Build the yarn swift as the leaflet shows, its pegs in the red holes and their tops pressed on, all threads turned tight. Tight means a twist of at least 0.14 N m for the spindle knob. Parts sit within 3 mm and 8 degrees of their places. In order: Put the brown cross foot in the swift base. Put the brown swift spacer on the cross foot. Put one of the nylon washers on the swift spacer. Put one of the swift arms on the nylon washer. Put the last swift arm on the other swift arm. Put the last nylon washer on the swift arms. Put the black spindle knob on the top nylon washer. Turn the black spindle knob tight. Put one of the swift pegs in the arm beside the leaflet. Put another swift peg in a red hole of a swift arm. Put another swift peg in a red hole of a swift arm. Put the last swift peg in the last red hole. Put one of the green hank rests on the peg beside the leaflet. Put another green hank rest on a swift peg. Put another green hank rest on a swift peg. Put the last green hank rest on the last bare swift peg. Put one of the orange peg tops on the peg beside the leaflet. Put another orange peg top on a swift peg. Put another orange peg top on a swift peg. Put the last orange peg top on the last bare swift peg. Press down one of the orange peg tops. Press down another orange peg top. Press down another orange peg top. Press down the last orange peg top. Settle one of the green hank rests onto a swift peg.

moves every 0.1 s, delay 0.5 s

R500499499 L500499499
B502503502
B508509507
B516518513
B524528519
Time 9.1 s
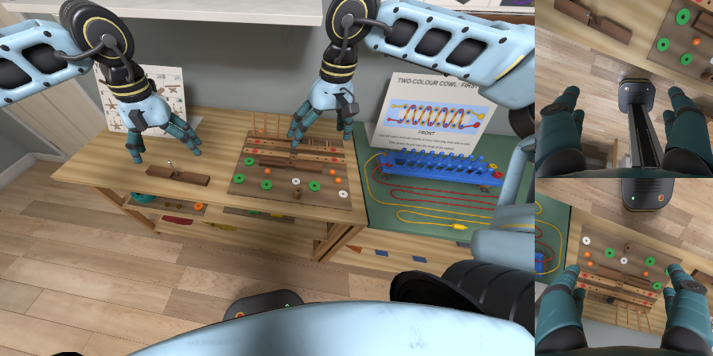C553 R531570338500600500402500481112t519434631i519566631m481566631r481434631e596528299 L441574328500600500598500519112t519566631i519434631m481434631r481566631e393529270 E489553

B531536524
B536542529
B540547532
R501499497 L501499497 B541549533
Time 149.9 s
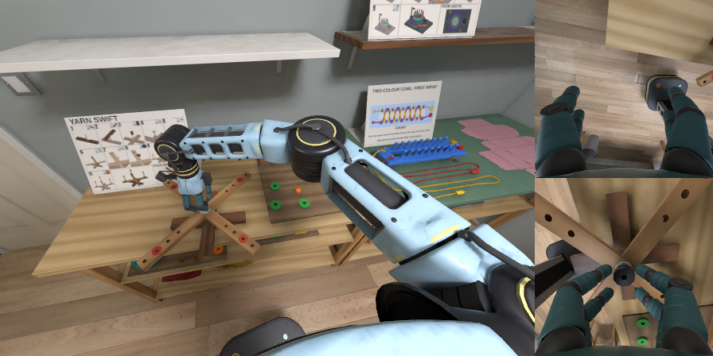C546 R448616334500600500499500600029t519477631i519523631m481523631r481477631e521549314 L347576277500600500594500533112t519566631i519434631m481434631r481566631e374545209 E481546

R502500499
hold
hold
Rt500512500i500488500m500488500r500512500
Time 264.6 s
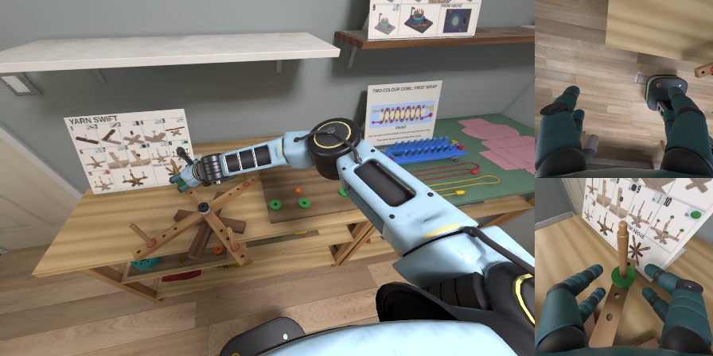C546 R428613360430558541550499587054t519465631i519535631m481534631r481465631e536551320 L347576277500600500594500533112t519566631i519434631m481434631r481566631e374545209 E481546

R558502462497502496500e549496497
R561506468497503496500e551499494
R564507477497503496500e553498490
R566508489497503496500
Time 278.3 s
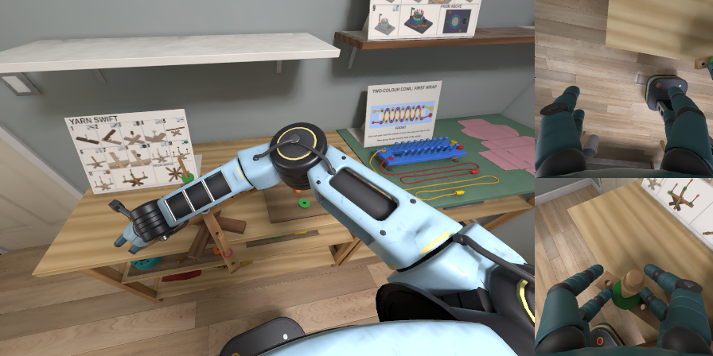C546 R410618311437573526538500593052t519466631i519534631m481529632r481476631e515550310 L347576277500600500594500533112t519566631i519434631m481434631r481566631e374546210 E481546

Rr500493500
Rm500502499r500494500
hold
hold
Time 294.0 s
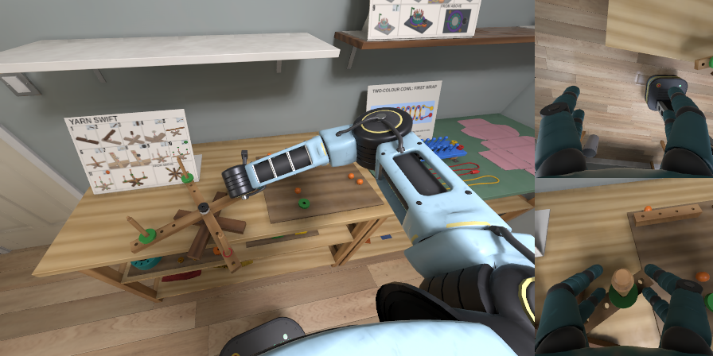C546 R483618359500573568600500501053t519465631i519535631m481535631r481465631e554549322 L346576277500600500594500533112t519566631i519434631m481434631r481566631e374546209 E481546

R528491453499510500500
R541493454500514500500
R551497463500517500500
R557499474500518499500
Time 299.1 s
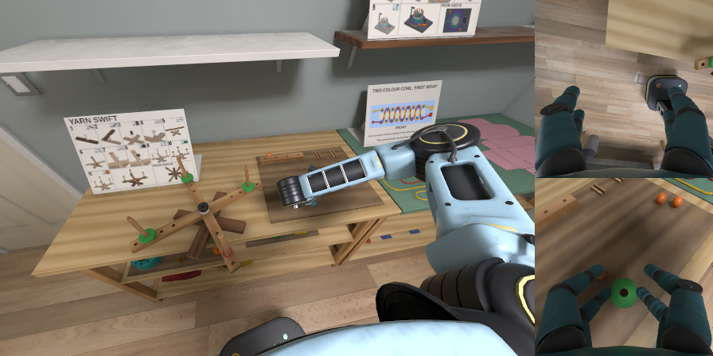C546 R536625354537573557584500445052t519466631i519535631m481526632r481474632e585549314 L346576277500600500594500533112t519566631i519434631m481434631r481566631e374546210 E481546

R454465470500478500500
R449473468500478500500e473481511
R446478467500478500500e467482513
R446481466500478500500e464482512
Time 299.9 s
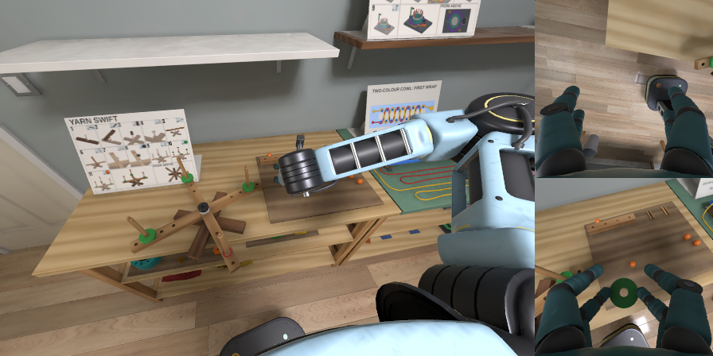C546 R515593341506573568600500491052t519466631i519535631m481526632r481474632e584535313 L346576277500600500594500533112t519566631i519434631m481434631r481566631e374546210 E481546

R448483461499478501500
R449488463499479500500
R451493465499480501500
R460503472500485501500e465497501
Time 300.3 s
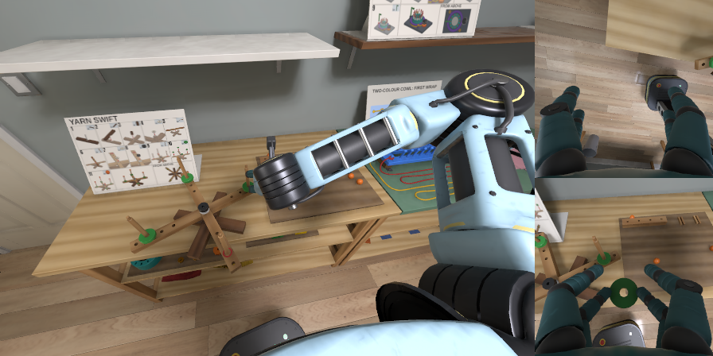C546 R496586330489573568599500517052t519466631i519535631m481526632r481474632e572530316 L346576277500600500594500533112t519566631i519434631m481434631r481566631e374546210 E481546

R471511479500490501500
R484517487
R492518493
R498513497
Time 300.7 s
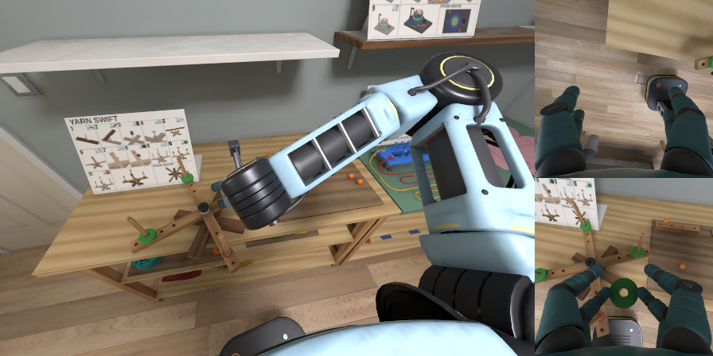C546 R478581317473573563592499540052t519466631i519535631m481526632r481474632e558526317 L346576277500600500594500533112t519566631i519434631m481434631r481566631e374546210 E481546

R501507499500499501500
hold
hold
hold
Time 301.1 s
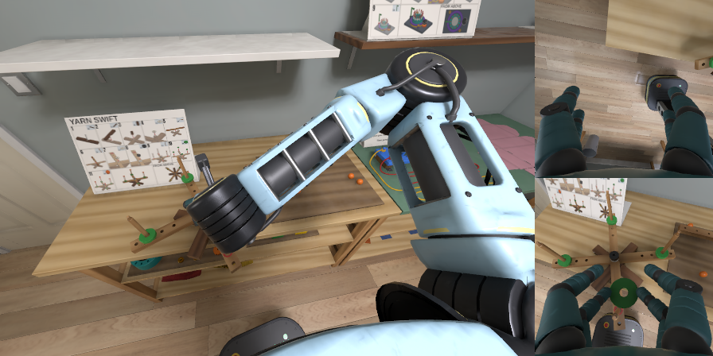C546 R469585311466573560587500550052t519466631i519535631m481526632r481474632e550527318 L347576277500600500594500533112t519566631i519434631m481434631r481566631e374546210 E481546

hold
hold
hold
R501499492
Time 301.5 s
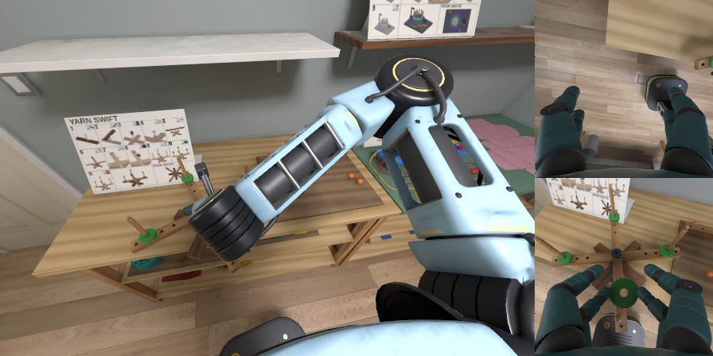C546 R468587310465573559586500551052t519466631i519535631m481526632r481474632e550528318 L347576277500600500594500533112t519566631i519434631m481434631r481566631e374546210 E481546

R501499485
R502499479
R502500476
R502500475
R502500476
R502500480
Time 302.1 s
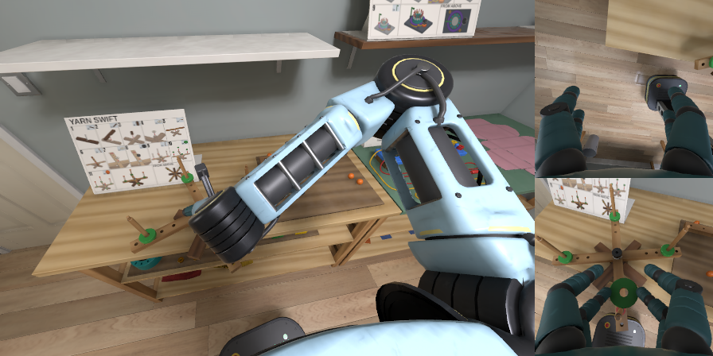C546 R468587308465573559586501551052t519466631i519535631m481526632r481474632e548528318 L346576277500600500594500533112t519566631i519434631m481434631r481566631e374546210 E481546

R502502485
R502505491
R502507495
R501510498
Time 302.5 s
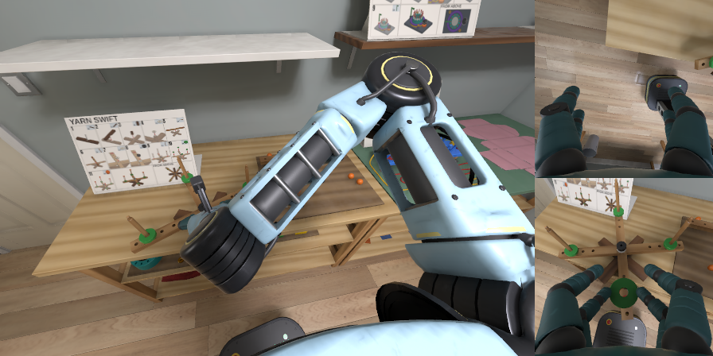C546 R468587301465572559586500551052t519466631i519535631m481526632r481474632e543527317 L347576277500600500594500533112t519566631i519434631m481434631r481566631e374546210 E481546

R501512499
R501513499
R502513499
R502509499
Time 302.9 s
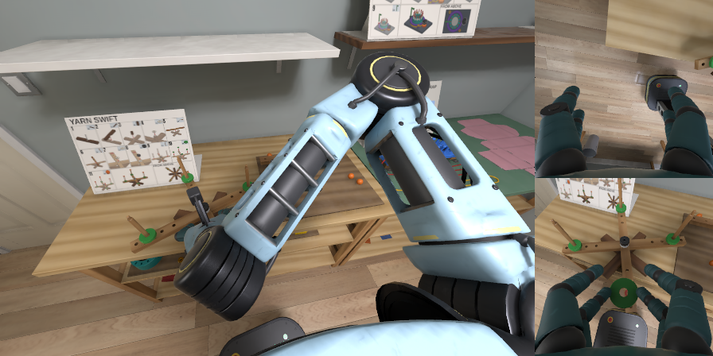C546 R468589297465572559586500551052t519466631i519535631m481526632r481474632e540527316 L347576277500600500594500533112t519566631i519434631m481434631r481566631e374546210 E481546

hold
hold
hold
R501493499
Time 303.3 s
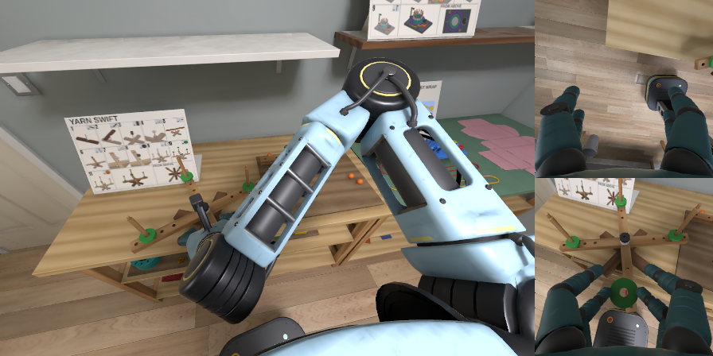C546 R468593297465573559586501551052t519466631i519535631m481526632r481474632e538529317 L347576277500600500594500533112t519566631i519434631m481434631r481566631e374546210 E481546

R501486500
R501480500
R501478500500499500500
R501481500500496500500
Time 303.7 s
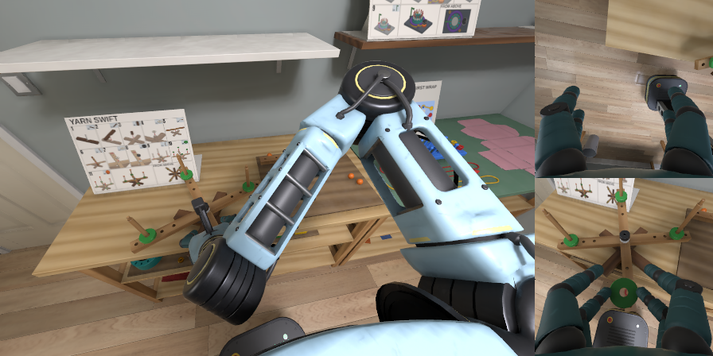C546 R469594297465573559586500551052t519466631i519535631m481526632r481474632e538530317 L347576277500600500594500533112t519566631i519434631m481434631r481566631e374546210 E481546

R500485501500491500500
R497488502500486500500
R494489504500481500500
R492490507500478500500e533502504
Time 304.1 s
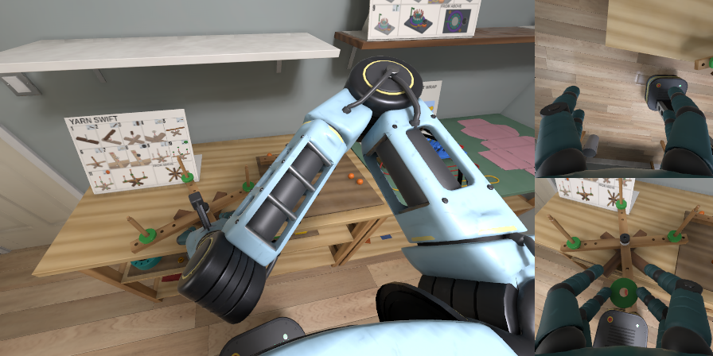C546 R468588297464573559586500551052t519466631i519535631m481526632r481474632e540527316 L347576277500600500594500533112t519566631i519434631m481434631r481566631e374546210 E481546

R492491508500476501500e536504503
R495493509500476501500
R498495509500476501500
R502497509500476501500
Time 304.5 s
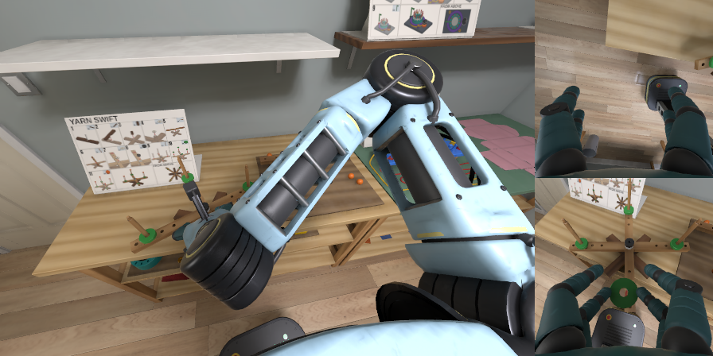C546 R467584298457573553578500562052t519466631i519535631m481526632r481474632e547527317 L347576277500600500594500533112t519566631i519434631m481434631r481566631e374546210 E481546

R505499508500476501500
R508500506500475501500
R511500503500475501500
R513500500500476500500
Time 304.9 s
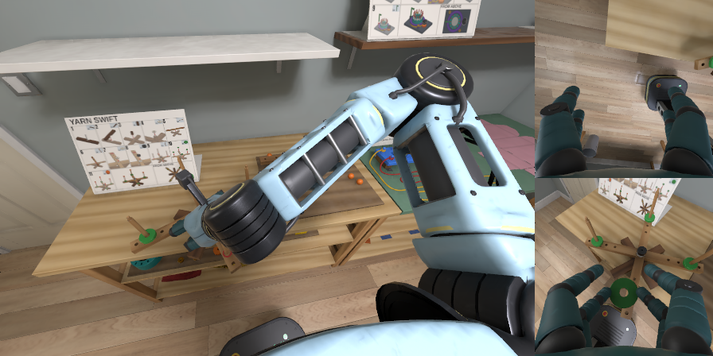C546 R464582300444573540558500581052t519466631i519535631m481526632r481474632e559528318 L346576277500600500594500533112t519566631i519434631m481434631r481566631e374546210 E481546

R514501498500476500500
R512501498500476500500
R510501500500476501500
R507500502500475501500
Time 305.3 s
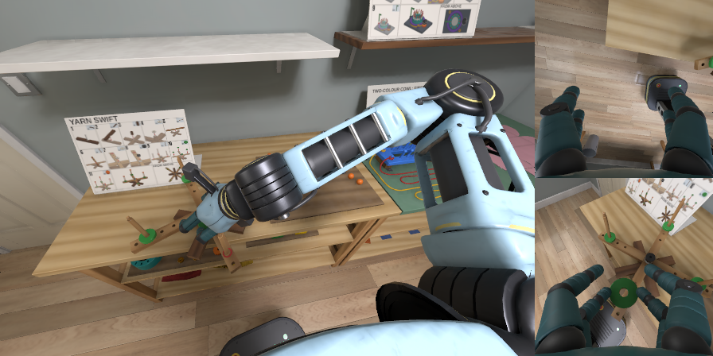C546 R466582302435573522533500595052t519466631i519535631m481526632r481474632e573533317 L346576277500600500594500533112t519566631i519434631m481434631r481566631e374546210 E481546

R505500505500475500500
R504501505500475500500
R503503505500476500500
R502506504500479501500
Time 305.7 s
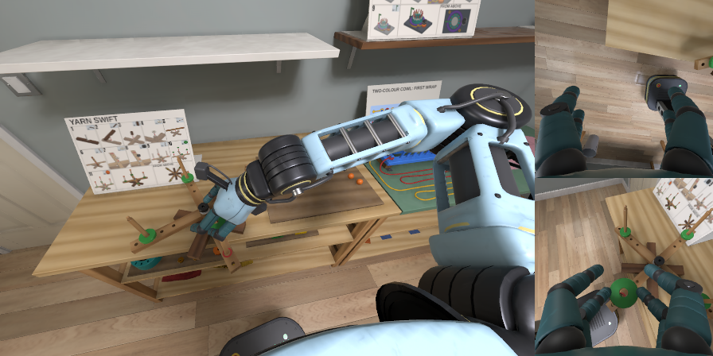C546 R469583301432573503505500600052t519466631i519535631m481526632r481474632e582537315 L346576277500600500594500533112t519566631i519434631m481434631r481566631e374546210 E481546

R502508503500483501500
R502511501500488500500
R502512500
R501509499
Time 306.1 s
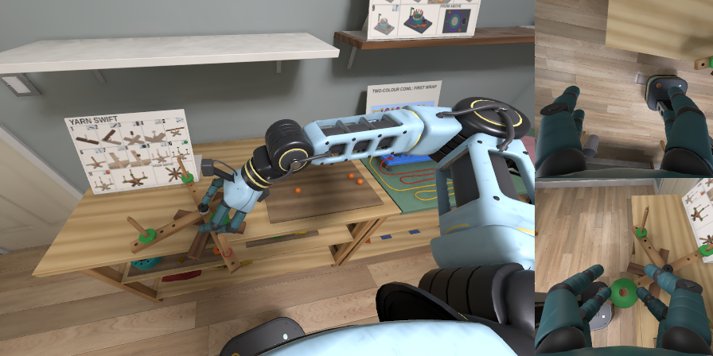C546 R471583303434573484477501597052t519466631i519535631m481526632r481474632e584542315 L346576277500600500594500533112t519566631i519434631m481434631r481566631e374546210 E481546

hold
hold
hold
R502500500
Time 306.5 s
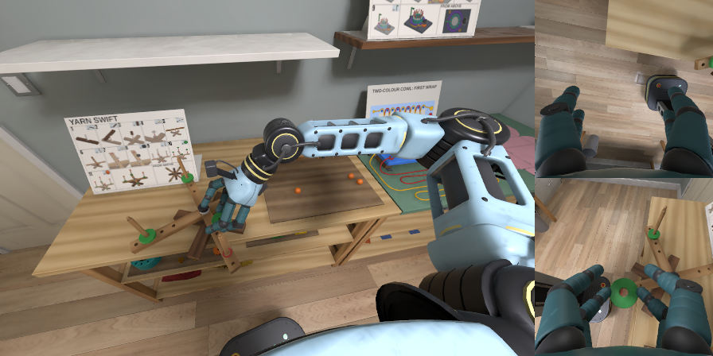C546 R471586303437573473461501592052t519466631i519535631m481526632r481474632e582546316 L346576277500600500594500533112t519566631i519434631m481434631r481566631e374546210 E481546

hold
hold
hold
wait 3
R501499492e499496500
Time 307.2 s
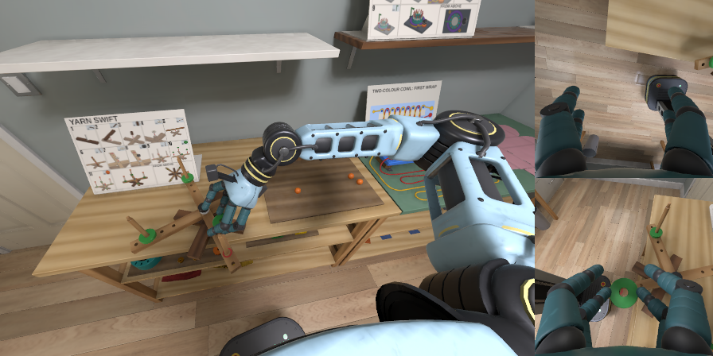C546 R471588303437573473461501592052t519466631i519535631m481526632r481474632e582547316 L346576277500600500594500533112t519566631i519434631m481434631r481566631e374546210 E481546

R501499485e499495500
R501499479e499494500
R502500477e499496500
R502500479e499496500
R502501482
R501504488
R501506494
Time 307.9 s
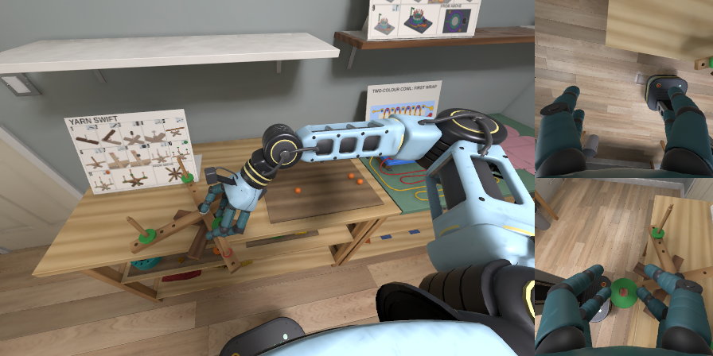C546 R471588300437573473461501592052t519466631i519535631m481526632r481474632e582545316 L346576277500600500594500533112t519566631i519434631m481434631r481566631e374546210 E481546

R501509498
R502511499
R502513499
R502513499
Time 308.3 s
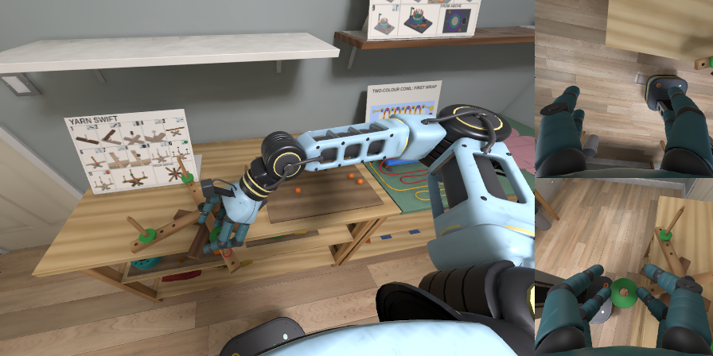C546 R471588294437573473461501592052t519466631i519535631m481526632r481474632e582544316 L346576277500600500594500533112t519566631i519434631m481434631r481566631e374546210 E481546

R501509499
R501505499
hold
hold
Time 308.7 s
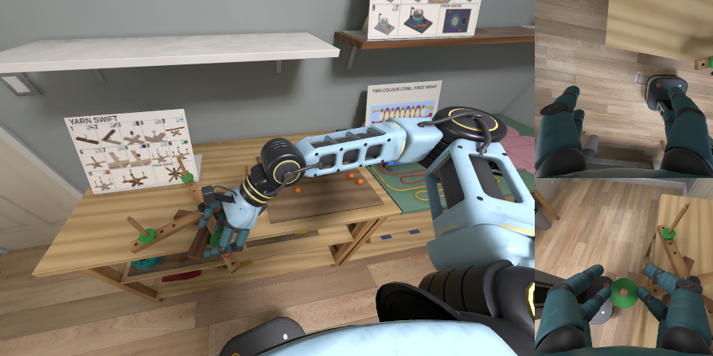C546 R471592293437573473461501592052t519466631i519535631m481526632r481474632e582546316 L346576277500600500594500533112t519566631i519434631m481434631r481566631e374546210 E481546

hold
R501493500
R501486500
R501480500
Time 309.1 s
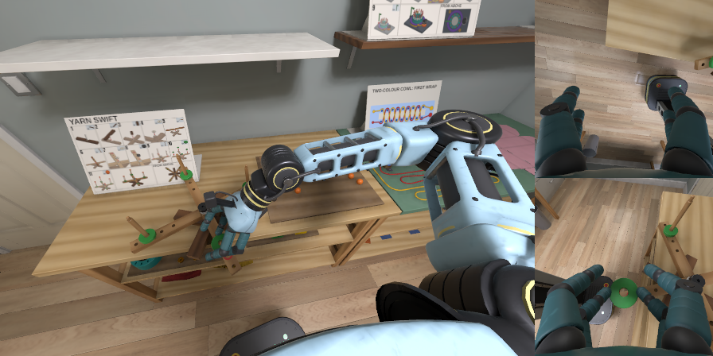C546 R471594293437573473461501592052t519466631i519535631m481526632r481474632e582547316 L346576277500600500594500533112t519566631i519434631m481434631r481566631e374546210 E481546

R501478499
R499476498
R496477497
R489482494e486489504
R483490491e479489506
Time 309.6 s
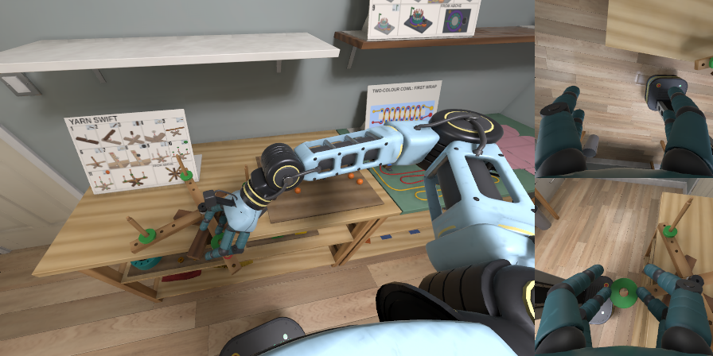C546 R471591293437573473461501592052t519466631i519535631m481526632r481474632e582545316 L346576277500600500594500533112t519566631i519434631m481434631r481566631e374546210 E481546

R481499491
R484507493
R491513495
R497515497500500501500
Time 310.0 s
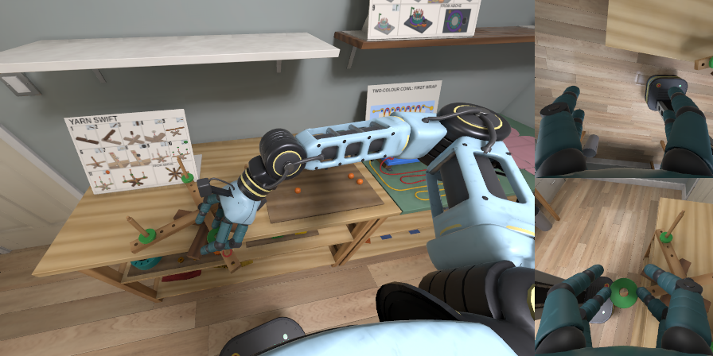C546 R470584293437573473461501592052t519466631i519535631m481526632r481474632e580542316 L346576277500600500594500533112t519566631i519434631m481434631r481566631e374546210 E481546

R500511498
hold
hold
hold
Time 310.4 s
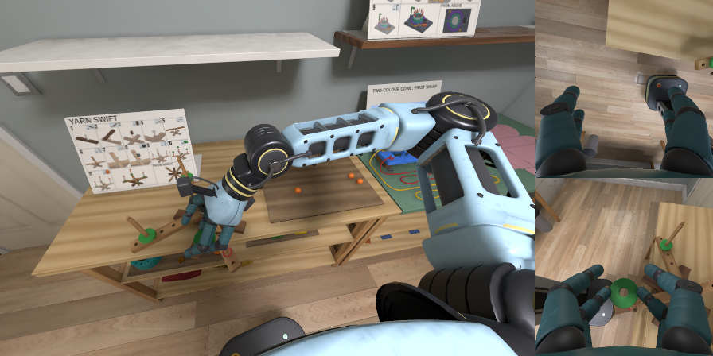C546 R464584290437573473461501592052t519466631i519535631m481526632r481474632e574541319 L346576277500600500594500533112t519566631i519434631m481434631r481566631e374546210 E481546

hold
hold
hold
hold
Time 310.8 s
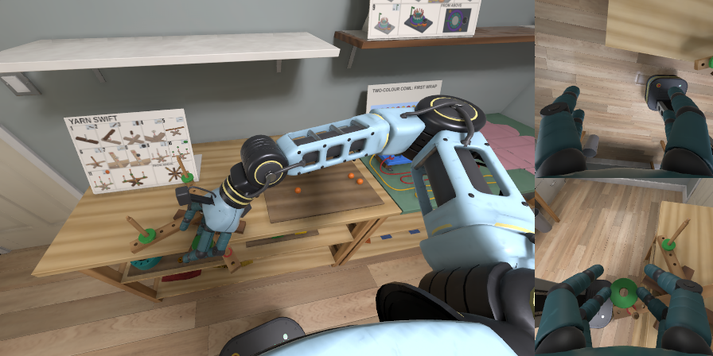C546 R463587290437573473461501592052t519466631i519535631m481526632r481474632e573542319 L346576277500600500594500533112t519566631i519434631m481434631r481566631e374546210 E481546

hold
R499498506
R496496511
R495492512
R497489508
R499491504
R500497502
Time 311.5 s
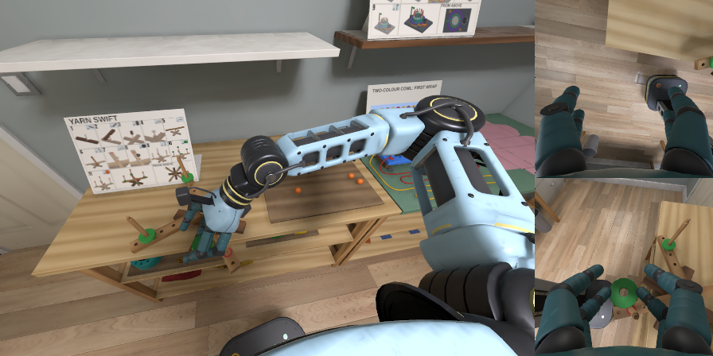C546 R463587291437573473461501592052t519466631i519535631m481526632r481474632e573542319 L346576277500600500594500533112t519566631i519434631m481434631r481566631e374546210 E481546

R501506501
R501511500
R501509499
R501505499
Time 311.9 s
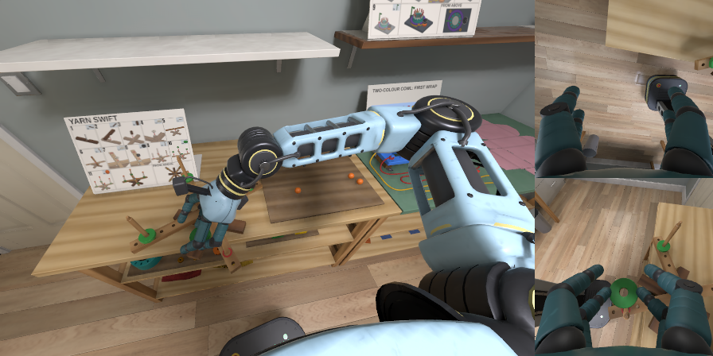C546 R461584294437573473461501592052t519466631i519535631m481526632r481474632e572542319 L346576277500600500594500533112t519566631i519434631m481434631r481566631e374546210 E481546

hold
hold
hold
hold
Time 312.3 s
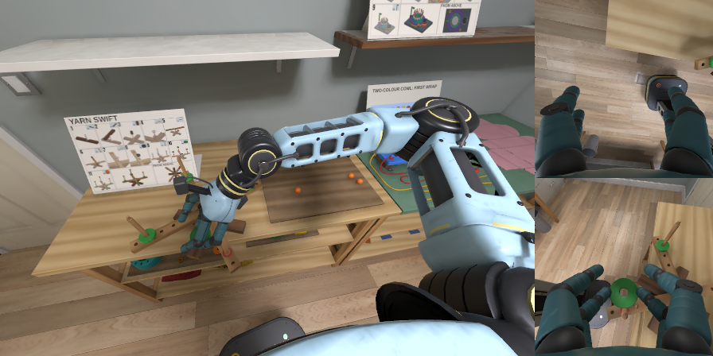C546 R461587294437573473461501592052t519466631i519535631m481526632r481474632e572543319 L346576277500600500594500533112t519566631i519434631m481434631r481566631e374546210 E481546

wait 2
R508499502
R514499505
R520499507
R521500508e520503494
R519501507e517502494
R514502506e512500495
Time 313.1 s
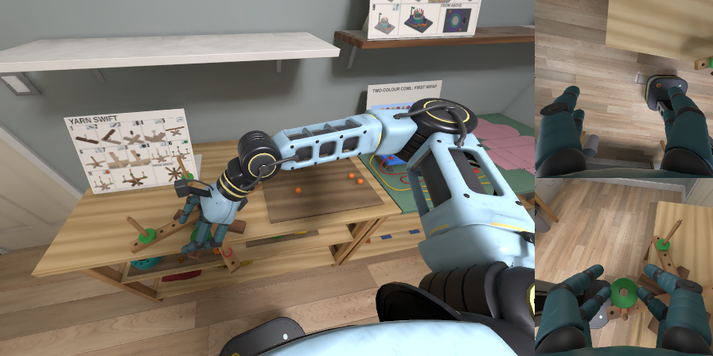C546 R461587294437573473461501592052t519466631i519535631m481526632r481474632e572543319 L346576277500600500594500533112t519566631i519434631m481434631r481566631e374546210 E481546

R509504503e507502497
R505506501
R503509500
R502512499
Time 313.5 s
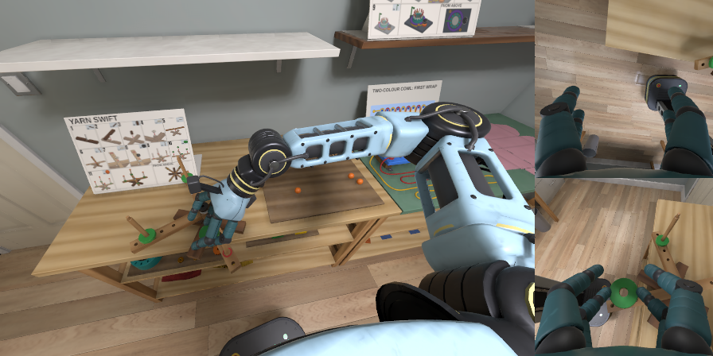C546 R467588297437573473461500592052t519466631i519535631m481526632r481474632e579545317 L346576277500600500594500533112t519566631i519434631m481434631r481566631e374545210 E481546

R501513499
R501512499
R501509499
hold
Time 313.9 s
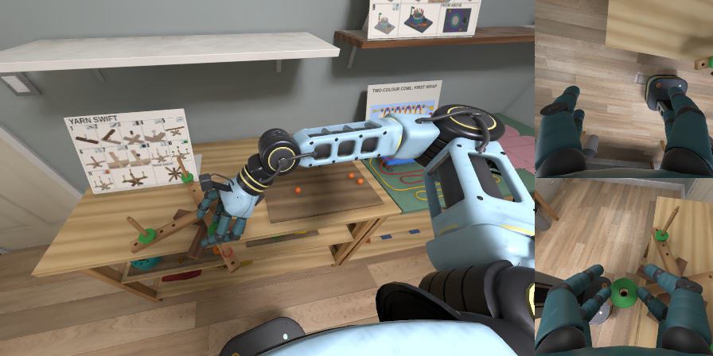C546 R469589298437573473461501592052t519466631i519535631m481526632r481474632e581545316 L346576277500600500594500533112t519566631i519434631m481434631r481566631e374546210 E481546

hold
hold
hold
R502509500
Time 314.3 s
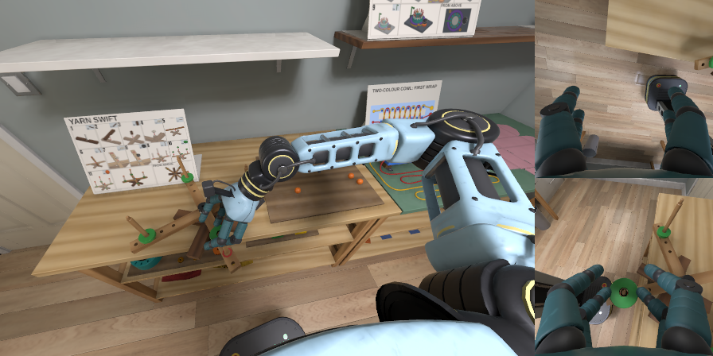C546 R469593298437573473461501592052t519466631i519535631m481526632r481474632e581547317 L346576277500600500594500533112t519566631i519434631m481434631r481566631e374546210 E481546

R502521500
R502536500
R501545499
R501546499e494516503
R502542499500500500500 Le500498501
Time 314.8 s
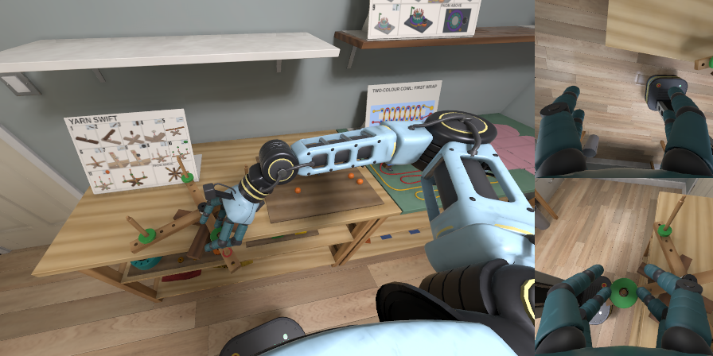C546 R469594298437573473461500592052t519466631i519535631m481526632r481474632e580547317 L346576277500600500594500533112t519566631i519434631m481434631r481566631e374546210 E481546

R502532499e496513501
R502521499e497511500
R502512499e497508500
hold
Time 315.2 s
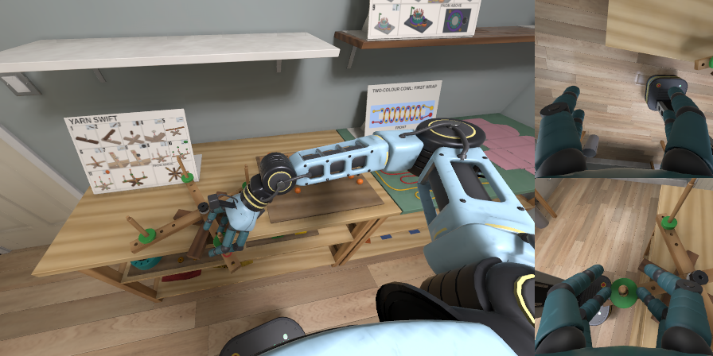C546 R469606298437573473461501592052t519466631i519535631m481526632r481474632e579553317 L346576277500600500594500533112t519566631i519434631m481434631r481566631e374546210 E481546

hold
hold
hold
Rm500498499r500503499
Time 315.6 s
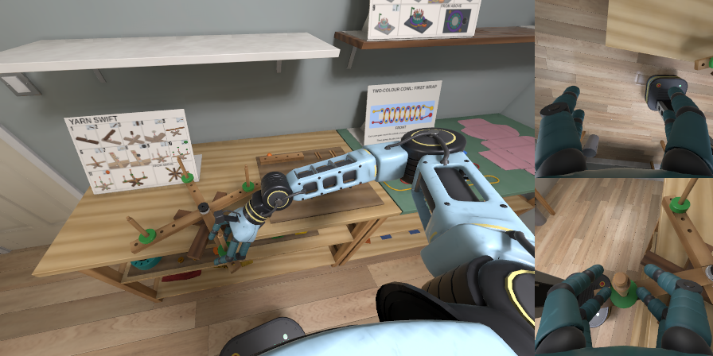C546 R469617298437573472461501592052t519466631i519535631m481526632r481474632e578557318 L346577277500600500594500533112t519566631i519434631m481434631r481566631e374545209 E481546

Rm500499500r500501500
Rt500499500i500501500m500501500r500499500
Rt500496500i500504500m500502500r500497500
Rt500498500i500502500m500503500
Rt500501500i500499500
Rt500502500m500508499r500492499
Rm500506499r500494499
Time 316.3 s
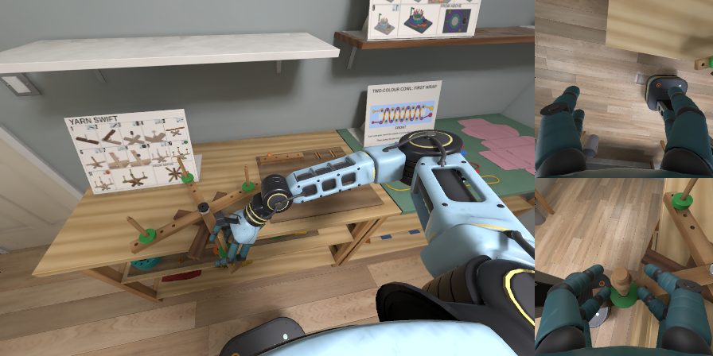C546 R470618298437573473461501592052t519466631i519535631m481527632r481473632e578557318 L346576277500600500594500533112t519566631i519434631m481434631r481566631e374545210 E481546

Rr500496499
hold
hold
R508497502
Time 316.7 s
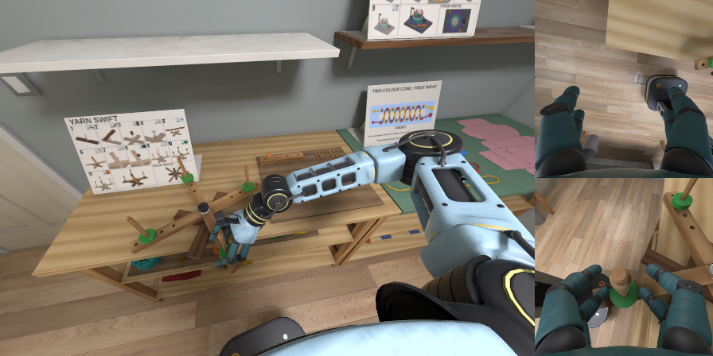C546 R470618298437573473461501592055t519465631i519536631m481530632r481470632e578557318 L346576277500600500594500533112t519566631i519434631m481434631r481566631e374545210 E481546

R516495505
R522492508
R525491509
R526489510
R525486509
